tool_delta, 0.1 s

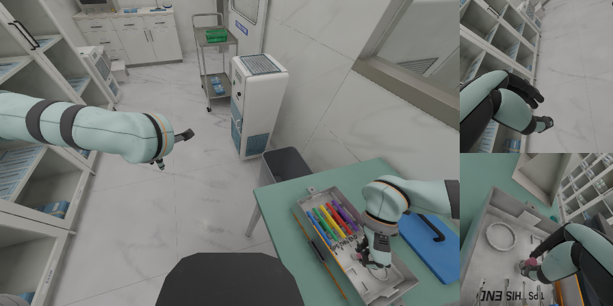R 365 512 43, 1 100 -3, -16 -3 -99, 5, tips 13 27 105, 13 53 106, 5 37 59. L -204 355 247, 0 100 0, 76 0 -65, 24, tips 12 -21 105, 18 -57 105, 4 -57 105. Base. Head 0 44. Camera 581, 0 78 62, 100 0 0

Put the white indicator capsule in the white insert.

R500500500500500500505t500495500i500504500m500500500 L500500500500500500499t500500500i500500500m500500500 B500500500
